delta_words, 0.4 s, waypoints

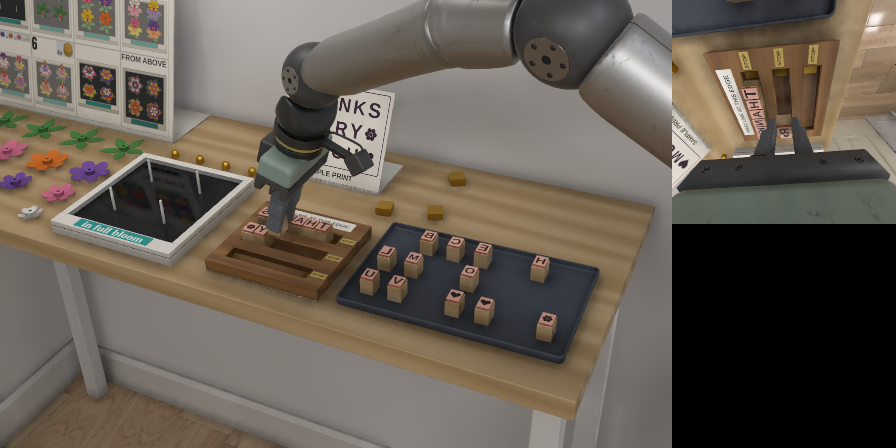R -100 640 1005, -26 96 13, -46 0 -89, 21. Base. Camera 705, -2 55 84, 100 4 0

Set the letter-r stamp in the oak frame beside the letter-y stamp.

R left 4 down 13 away 2 tipaway 0 close 21 B500500500
